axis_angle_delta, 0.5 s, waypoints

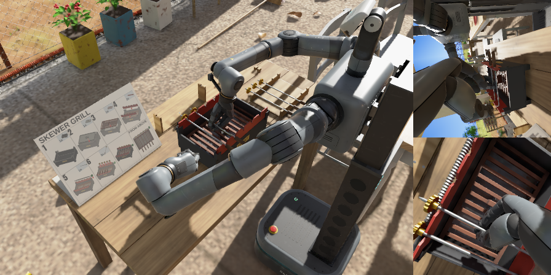R 458 243 145, 21 72 -67, -11 -66 -74, 0, tips 16 44 122, 24 52 125, 6 51 123, -13 47 121. L 359 524 261, 67 -48 -57, 56 83 -4, 34, tips 17 -22 123, 26 -72 125, 6 -72 125, -13 -40 66. Base. Camera -170 1041 1165, 43 -53 -73, -78 -62 -1

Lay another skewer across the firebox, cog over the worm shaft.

right position: 0.0 -0.1 -0.1; rotation: -0.97 0.22 -0.11 0.1; gripper: 0.1; thumb: 0.2 1.3 -0.5; index: -0.1 -1.1 -0.5; middle: 0.0 -0.3 -0.2; ring: 0.0 -0.1 -0.1
left position: 0.1 -0.1 0.1; gripper: 3.4; thumb: 0.0 0.1 0.0; index: 0.0 0.0 0.0; middle: 0.0 0.0 -0.1; ring: 0.0 0.0 0.0
